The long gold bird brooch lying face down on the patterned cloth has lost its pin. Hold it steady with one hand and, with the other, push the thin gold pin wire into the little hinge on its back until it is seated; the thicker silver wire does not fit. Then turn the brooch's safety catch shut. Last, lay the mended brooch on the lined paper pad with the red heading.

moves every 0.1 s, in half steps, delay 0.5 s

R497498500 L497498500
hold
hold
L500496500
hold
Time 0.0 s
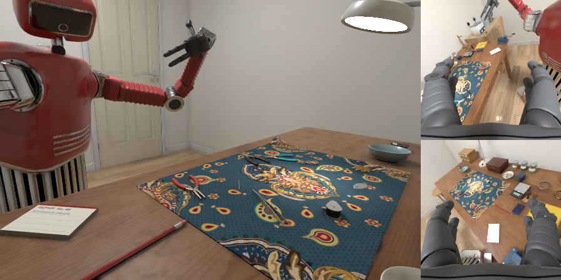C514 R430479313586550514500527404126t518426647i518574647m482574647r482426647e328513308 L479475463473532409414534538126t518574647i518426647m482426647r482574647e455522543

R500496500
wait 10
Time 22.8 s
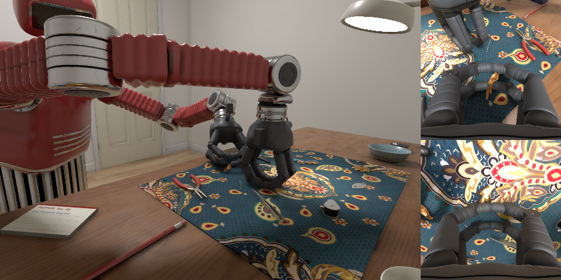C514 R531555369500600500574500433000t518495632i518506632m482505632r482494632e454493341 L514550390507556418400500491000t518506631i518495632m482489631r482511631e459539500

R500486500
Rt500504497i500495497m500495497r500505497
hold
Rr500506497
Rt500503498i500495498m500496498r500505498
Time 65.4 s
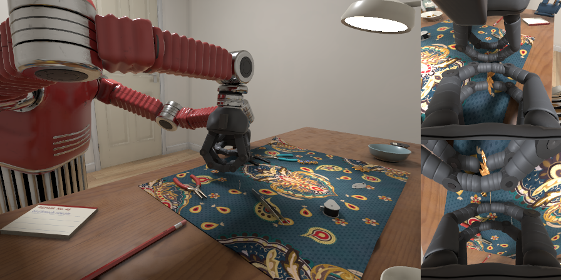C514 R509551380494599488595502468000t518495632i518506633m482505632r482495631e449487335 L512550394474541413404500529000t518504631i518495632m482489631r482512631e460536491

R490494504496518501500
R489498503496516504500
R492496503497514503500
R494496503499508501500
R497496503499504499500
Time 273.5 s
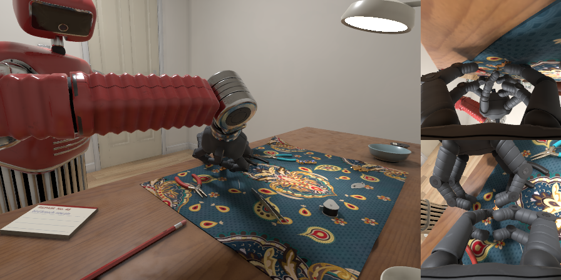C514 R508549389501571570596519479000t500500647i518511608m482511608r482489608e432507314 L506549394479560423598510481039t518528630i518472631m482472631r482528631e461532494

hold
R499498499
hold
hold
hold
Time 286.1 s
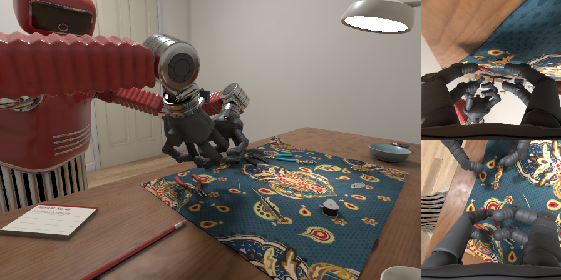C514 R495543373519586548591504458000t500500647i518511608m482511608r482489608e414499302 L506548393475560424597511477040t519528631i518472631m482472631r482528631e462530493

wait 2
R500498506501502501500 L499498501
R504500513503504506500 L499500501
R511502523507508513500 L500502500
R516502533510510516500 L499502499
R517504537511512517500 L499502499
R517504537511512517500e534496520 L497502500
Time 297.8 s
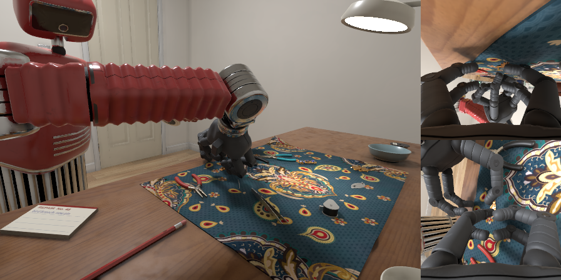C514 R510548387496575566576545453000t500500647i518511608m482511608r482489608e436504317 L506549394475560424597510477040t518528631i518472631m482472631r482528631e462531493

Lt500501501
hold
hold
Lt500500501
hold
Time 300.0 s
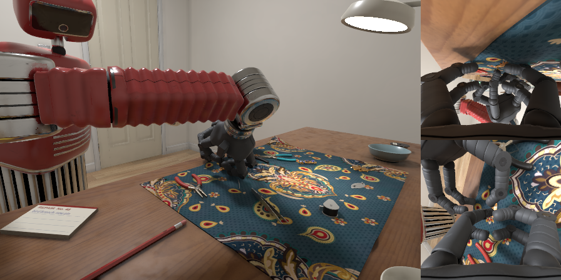C514 R509549388486575565580548462000t501500647i518511608m482511608r482489608e440505321 L506549394475560424597510477040t518528631i518472631m482472631r482528631e462531493

R500500497
Rt499501499
R501498499
hold
R500496497
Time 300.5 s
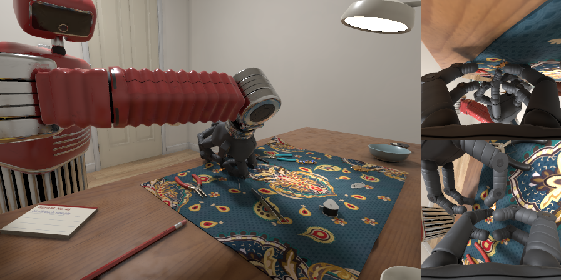C514 R510549388486575565580547462000t500499648i518511608m482511608r482489608e441505321 L506549394475560424597510477039t518528631i518472631m482472631r482528631e462531493

R500494497t500502498 Lt501501501
R501492499
R501492499
R501492499t500502499e503490503 Lt500501500
R501492499t500500501
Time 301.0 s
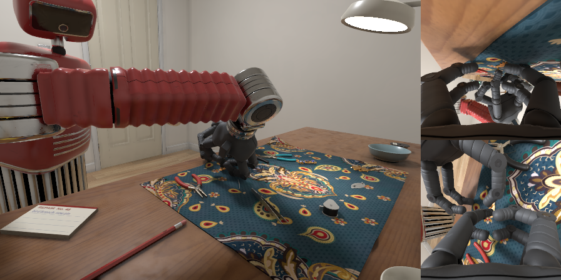C514 R510549388486575565580548462000t500498648i518511608m482511608r482489608e441505322 L506549394475560424597510477039t518528631i518472631m482472631r482528631e462531493

hold
hold
hold
hold
hold
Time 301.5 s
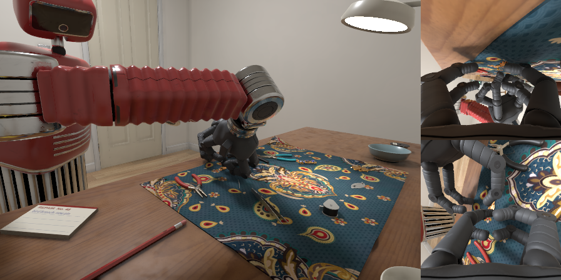C514 R510548387486575565579548462000t500500646i518511608m482511608r482489608e441503322 L506549394475560424597510477040t519528630i518472631m482472631r482528631e461530493

Lt500501502
hold
Lt499501502
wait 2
Lt500501501
hold
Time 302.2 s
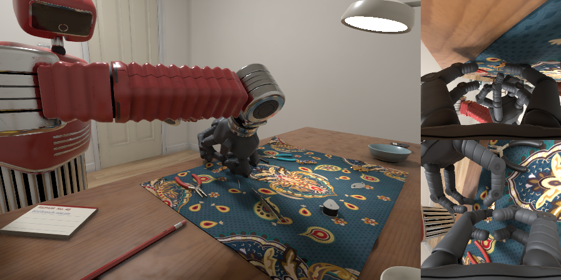C514 R511548387486575565580548462000t500500647i518511608m482511608r482489608e441503322 L506549394475560424597510477040t519528630i518472631m482472631r482528631e461531493

hold
R496496501 L497498500
R492496503503500500500 L497496500501498501500
R489496506504502496500 L497492497500496500500
R489498506506504494500 L497490497500494500500t501501500
R490498504 L494492497499492501500t501500500
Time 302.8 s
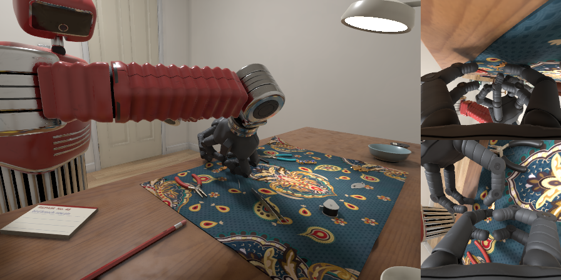C514 R511548387486575565580548462000t500500647i518511608m482511608r482489608e441503322 L506549394475560424597510477040t518528631i518472631m482472631r482528631e461531493

R493498501501502499500 L493494496499488501500t500499499
R497498500 L496500496500490500500
L497502497500492500500
L497504497500496500500
R499498501 L497504500
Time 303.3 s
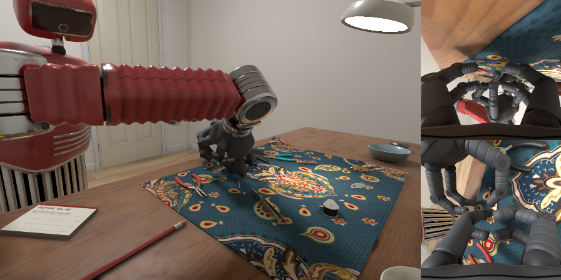C514 R509548388489573567580547462000t500500647i518511608m482511608r482489608e438504319 L506548394478560423598510481041t519529631i518472631m482472631r482528631e461531495

L497504500
L499506501
hold
hold
hold
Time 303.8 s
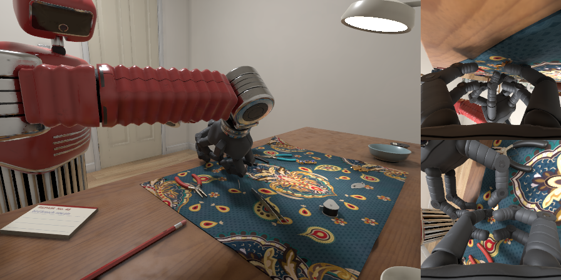C514 R508548388489573567580546462000t500500647i518511608m482511608r482489608e438504319 L506549393483560422599511487039t518528630i518472631m482472631r482528631e461533497

Lt501501501
hold
hold
L499506501
Lt500502502
hold
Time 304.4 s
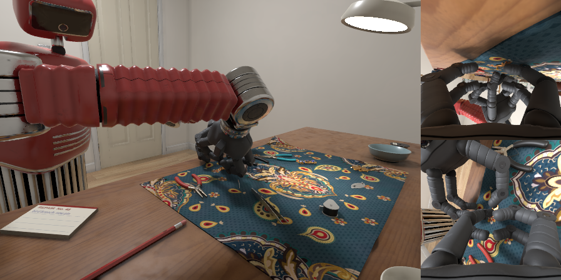C514 R508548388489573567580546462000t500500647i518511608m482511608r482489608e438504319 L506549393483560422599510486039t518527630i518472631m482472631r482528631e461533497

hold
R496498501503504497500 Lt500503503
R492500503504506496500
R490502501503506497500
R496502501
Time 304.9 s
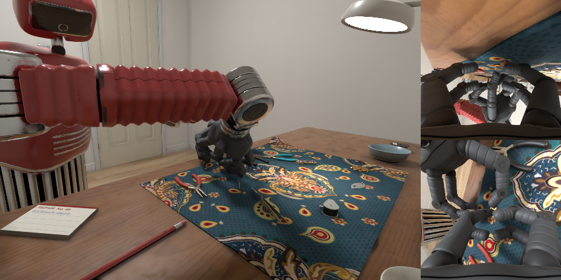C514 R508548388489573567580546462000t500500647i518511608m482511608r482489608e438504319 L506549393483560422599510486039t519527629i518472631m482472631r482528631e461533497

R500502500 Lt500503503
R501502499 L499506499t500504503
R501502499
R500502500
R499504499
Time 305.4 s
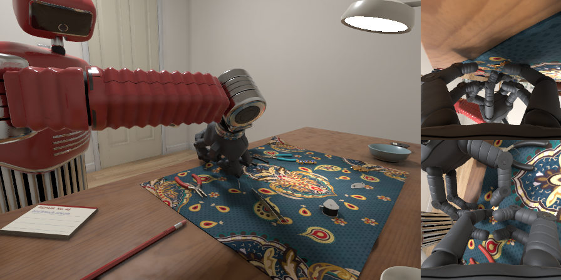C514 R507549389493572569580546460000t500500647i518511608m482511608r482489608e436505316 L506549393483560422599510487039t519527630i518472631m482472631r482528631e461533497

R500504497
R500504497t500501499 Lt500505504
R501504499
Rt500504499
hold
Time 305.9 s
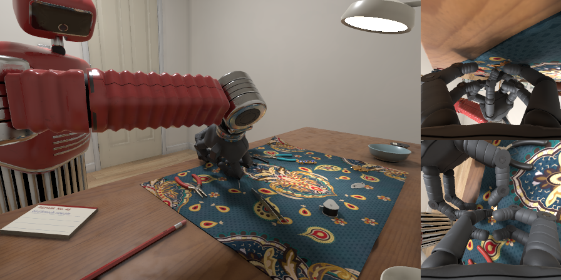C514 R507550389493572569580546460000t500499647i518511608m482511608r482489608e436505316 L506549393483560422599510487039t519527630i518472631m482472631r482528631e461533497

Lt500504502
Rt501504498
Lt500502501
Rt501504498
Rt500504498 Lt500501501
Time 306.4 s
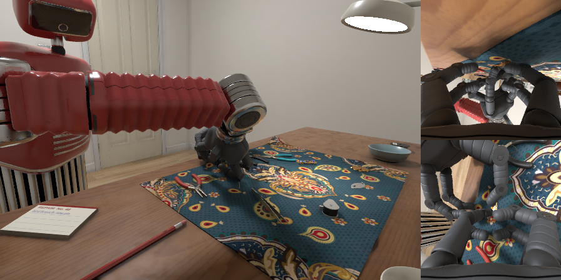C514 R508550389493572569580546460000t500498648i518511608m482511608r482489608e436505317 L506549393484560422599510487041t518529632i518472631m482472631r482528631e461533497

hold
hold
R499490499 Lt500500501
R496484499
R492480494497500497500
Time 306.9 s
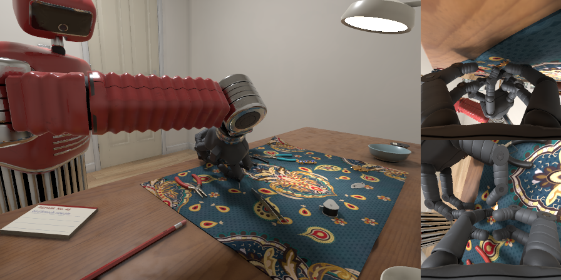C514 R508550389493572569579546460000t501499647i518511608m482511608r482489608e436506317 L506549393483560422599510486041t518530631i518472631m482472631r482528631e461533497

R484482490493502493500t499500500 L497504500
R476480482489504486500t500498501 L497498500t501499501
R469482475484506482500t500497501 L497490500t501499500
R467482470482504479500t500498501 L494484494501498501500
R467484467482500479500 L494480486500494500500t500499499
R472486466484494479500 L490484473500488500500
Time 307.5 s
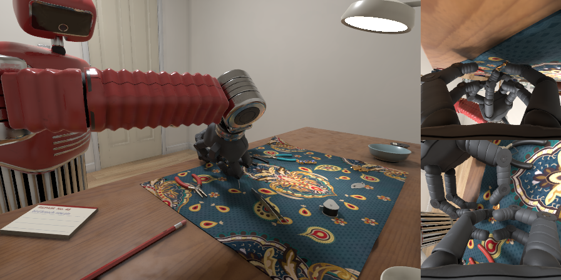C514 R507548388494573568580544459000t501503645i518511608m482511608r482489608e434504315 L506549393483560422599510486041t518529631i518472631m482472631r482528631e461533497

R476490467487488479500 L489490466499484501500
R480490469489486477500 L489494466499486501500
R483492472490488479500 L490496473500488500500
R487494479494492486500 L490498479500490497500
R490496487496494493500 L492498486499490499500
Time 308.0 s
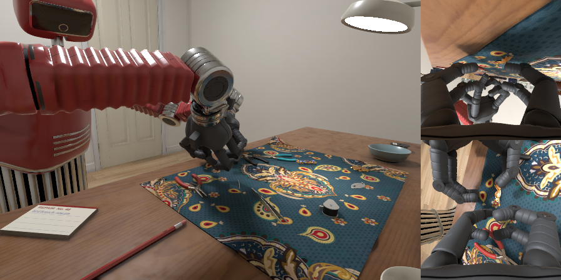C514 R500545380509582557585524452000t500500647i518511608m482511608r482489608e421500306 L505547391485560422599510489040t519528631i518472631m482472631r482528631e461532496

L494498492
R497498500499500499500
hold
hold
hold
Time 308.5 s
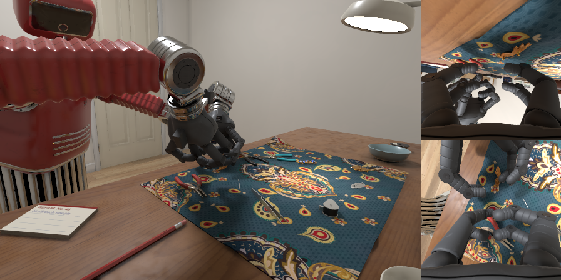C514 R496543373518584551591505459000t500500647i518511608m482511608r482489608e414500302 L503546383494560420599510501040t519528631i518472631m482472631r482528631e461533495

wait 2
L497498500
L496500501
L494502503
L496502504
L496502501
L497502500
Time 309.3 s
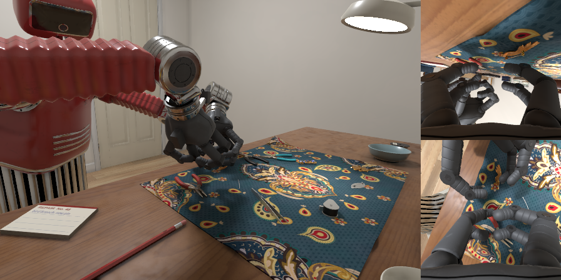C514 R496543373519584551592504460000t500500647i518511608m482511608r482489608e414500302 L503546383496560420599511502040t519528631i518472631m482472631r482528631e461534495

L497502500
L499502501
L500502500
hold
L499500499
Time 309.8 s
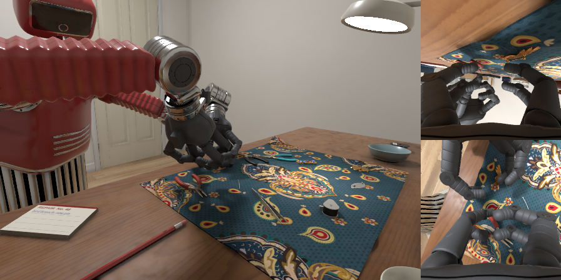C514 R496543373519584551592504460000t500500647i518511608m482511608r482489608e414500302 L502548383496560420599511502040t519528631i518472631m482472631r482528631e460535496

hold
hold
L500498500
hold
hold
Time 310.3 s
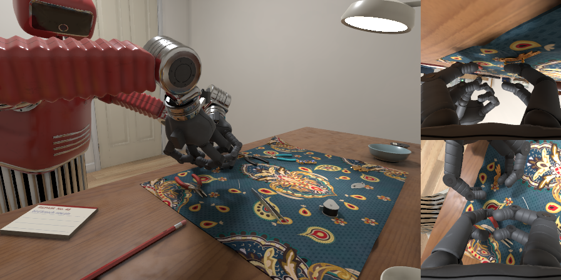C514 R496543373519584551592504460000t500500647i518511608m482511608r482489608e414500302 L502549383496560420599510502040t519528631i518472631m482472631r482528631e460535496

hold
hold
hold
L500490500
L501482501
L507474504500504497500
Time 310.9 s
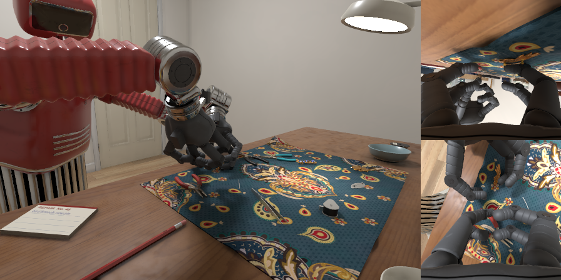C514 R496543373519584551592504460000t500500647i518511608m482511608r482489608e414500302 L502549383496560420599511502040t519528631i518472631m482472631r482528631e460535496

L510474510499508496500t500498500i500502500m500502500r500498500
L516472518497516492500t500495500i500505500m500506500r500494500
L520474525496522490500t500492500i500509500m500509500r500491500
L521476527496522490500t500491500i500505500m500505500r500495500
L517480523496518490500t500498500i500505500m500505500r500495500
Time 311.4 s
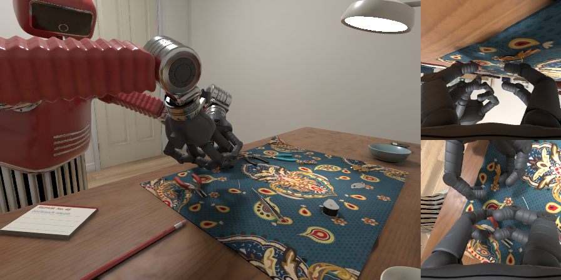C514 R496543373519584551592504460000t500500647i518511608m482511608r482489608e414500302 L503548383496560420599510502040t519528631i518472631m482472631r482528631e461534496

L513484516496512493500t500500499i500504500m500504500r500496500
L507490510499512490500t500499500
L503494506494528463500
L500496503489548432500t500499500i500503499m500503499r500497499
L499498501483560415500t500497498i500507497m500507497r500493497
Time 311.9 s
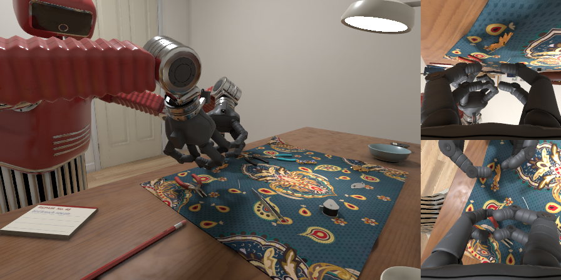C514 R496543373519584551592504460000t500500647i518511608m482511608r482489608e414500302 L507541389487558419599503486024t519519631i518479631m482480631r482521631e462529495

L499498499483564412500t500501500i500501500m500500499r500500499
L499496499484564411500t500499501i500498501m500498501r500502501
L499496499483562412500t500500501
L497496500482564411500m500498501e496510496
L497498500483564409500
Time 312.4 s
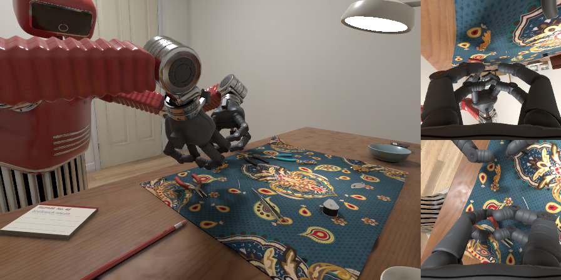C514 R496543373519584551592504460000t500500647i518511608m482511608r482489608e414500302 L509540391485558420587469461018t519518631i518484630m482484630r482516630e462528494

L497496500483564409500
L497496500483562412500
L499498501483564409500
L500498500483562412500
L500496500483564412500
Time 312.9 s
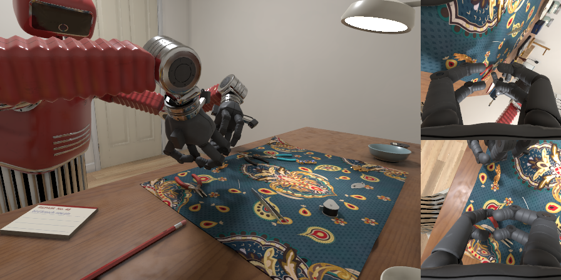C514 R496543373519584551592504460000t500500647i518511608m482511608r482489608e414500302 L509540391485557419509420441018t519517631i518483631m482484631r482516631e462529493

L497496500484564411500
L497496500483562412500
L499498501483558418500
L500502500487538448500
L499506499492518480500
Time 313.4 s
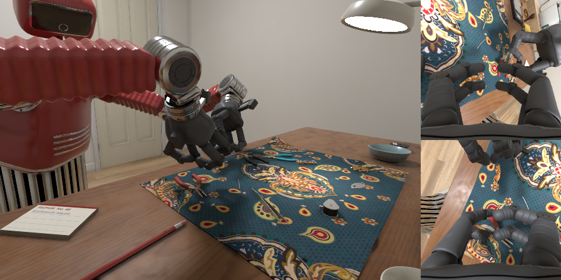C514 R496543373519584551592504460000t500500647i518511608m482511608r482489608e414500302 L509540390485557419423442473018t519517631i518483631m482483631r482516631e462529493

L499514496492512500500
L499522496489512503500
L499526496487512504500
L499524496487514504500
L499516496489512503500
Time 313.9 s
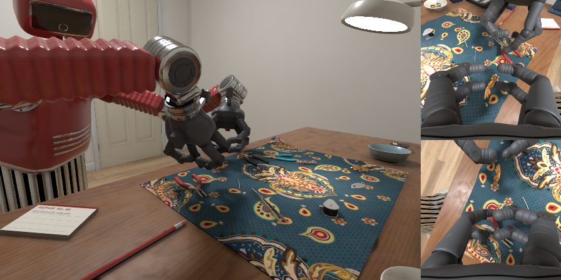C514 R496543373519584551592504460000t500500647i518511608m482511608r482489608e414500302 L509540390484556419402500519018t519517631i518483631m482483631r482516631e461530493

L499510496493506501500
hold
hold
L499496501
hold
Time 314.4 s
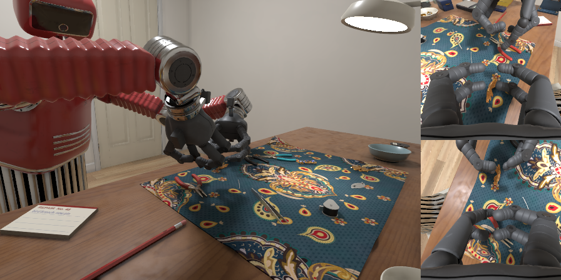C514 R496543373519584551592504460000t500500647i518511608m482511608r482489608e414500302 L509546389473547416405500530018t519517631i518483631m482483631r482516631e460533487

hold
hold
hold
L499500501
L499504501
L499506501
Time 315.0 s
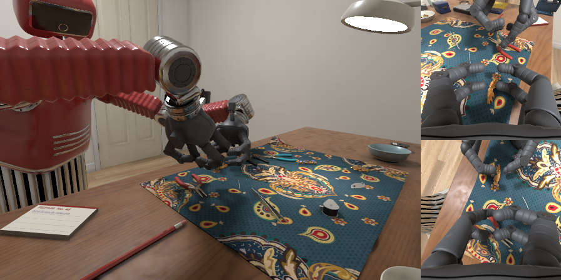C514 R496543373519584551592504460000t500500647i518511608m482511608r482489608e414500302 L509547389472545415405500532018t519517631i518483631m482483631r482516631e460533487

L500506503
L500504503
L499504501
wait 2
Lt500497500i500502500m500502500r500498500
Lt500494500i500505500m500505500r500495500
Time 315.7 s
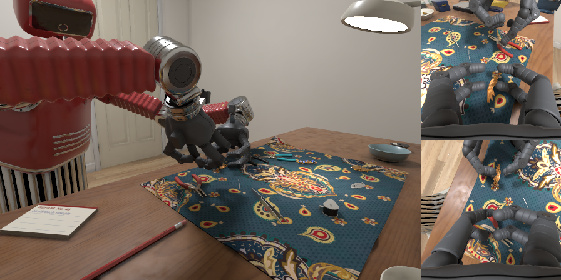C514 R496543373519584551592504460000t500500647i518511608m482511608r482489608e414500302 L509550390472545415405500532018t519517631i518483631m482483631r482516631e459534487

hold
Lt500496500i500505500m500505500r500495500
Lt500497500i500505500m500505500r500495500
Lt500497500i500505500m500502500r500495500
Lt500496500i500505500m500500499r500500499
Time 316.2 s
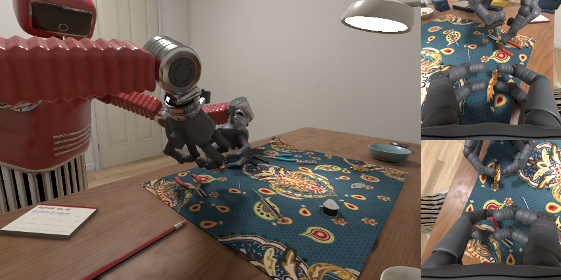C514 R496543373519584551592504460000t500500647i518511608m482511608r482489608e414500302 L509550390472545415405500532013t519514631i518485631m482485631r482515631e459534487

Lt500496500i500505500
Lt500496500i500505500
Lt500496500i500506500
Lt500495499i500506499
Lt500494498
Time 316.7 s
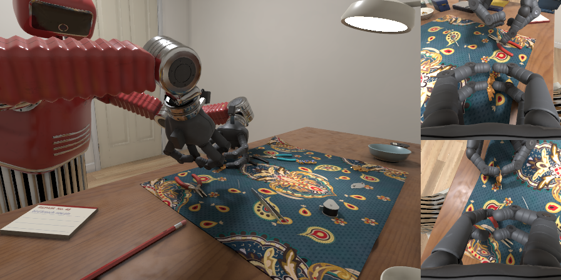C514 R496543373519584551592504460000t500500647i518511608m482511608r482489608e414500302 L509550390472545415405500532000t519508631i518492631m482488631r482510631e459534487

Lt500498498i500504497m500501500r500499500
Lt500496496i500508494m500505498r500496498
Lt500493494i500512492m500509496r500492496
Lt500491494i500514491m500511495r500490495
L499498501
Lm500510494r500493497
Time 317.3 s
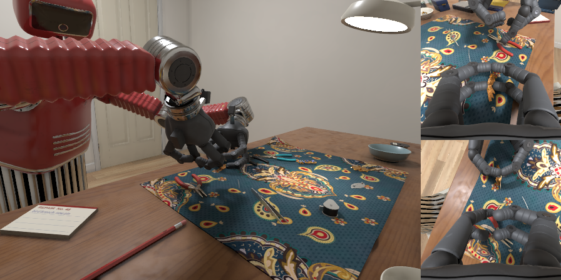C514 R496543373519584551592504460000t500500647i518511608m482511608r482489608e414500302 L509550389472545415405500532000t519506633i518494633m482487630r482511630e459534487

hold
hold
hold
hold
hold
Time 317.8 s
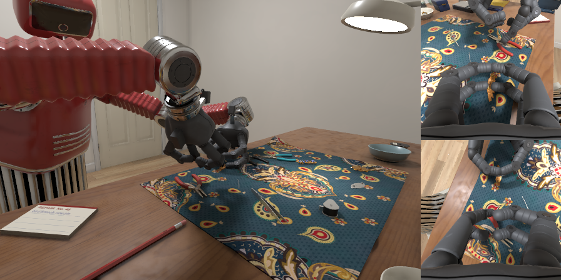C514 R496543373519584551592504460000t500500647i518511608m482511608r482489608e414500302 L509550390472545415405500532000t519505631i518495632m482489631r482508628e459534487

hold
hold
hold
hold
hold
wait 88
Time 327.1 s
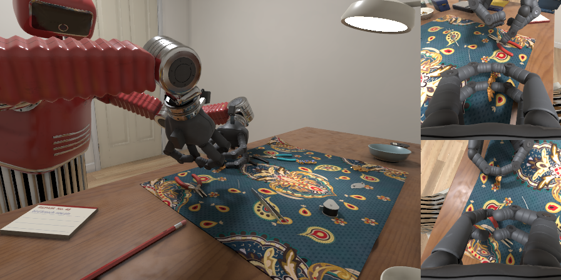C514 R496543373519584551592504460000t500500647i518511608m482511608r482489608e414500302 L509550390472545415405500532000t519505631i518495632m482489630r482508628e459534487

hold
hold
hold
hold
hold
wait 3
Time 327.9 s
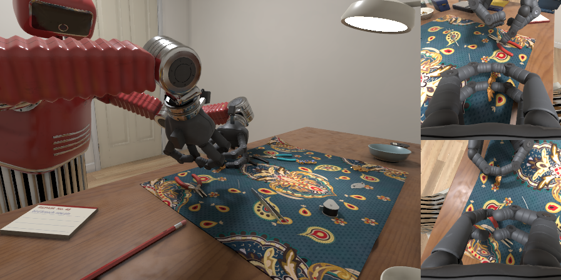C514 R496543373519584551592504460000t500500647i518511608m482511608r482489608e414500302 L509550390472545415405500532000t519505631i518495632m482489630r482508628e459534487

hold
hold
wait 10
R501498501503498500500
R506498506507496499500
R510502513513492499500
